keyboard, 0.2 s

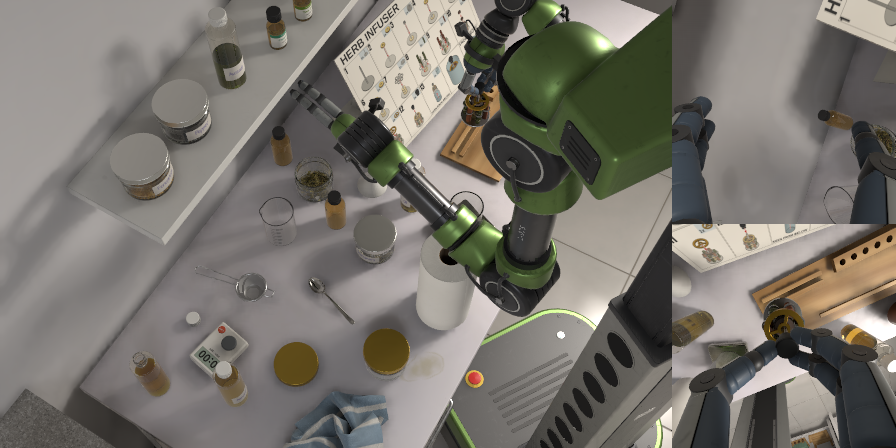R 236 1350 1083, 3 100 6, 77 -6 63, 9, tips 0 -13 144, 12 14 146, -12 11 145. L -86 1283 977, -54 36 76, 51 86 -5, 126, tips 0 75 145, 12 -74 147, -12 -74 147. Base. Camera 1588, -4 87 49, 100 5 0

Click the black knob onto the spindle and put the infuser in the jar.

R> d1 r1 s1 x9 L> d1 r1 s1 B -23 36 -3.6
